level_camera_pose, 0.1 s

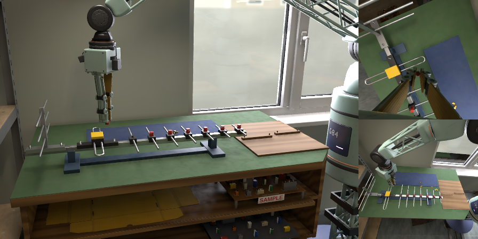R -266 353 1201, -2 100 1, 26 0 96, 13. Base. Camera 1293, 0 29 96, 100 0 0
R433588550498600501526500596013 B500500500

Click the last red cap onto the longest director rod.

R445587542500600500526500597000
